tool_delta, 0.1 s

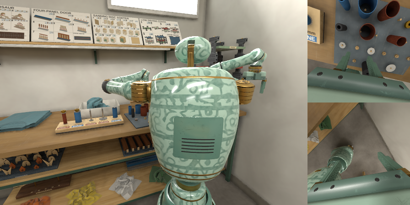R 611 178 915, 0 100 0, 100 0 -7, 110. L -73 294 1137, -1 100 0, 91 1 41, 50. Base. Camera 445, 0 26 97, 100 1 0

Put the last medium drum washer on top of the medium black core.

R500500500 L487546524500500505500 B500500500
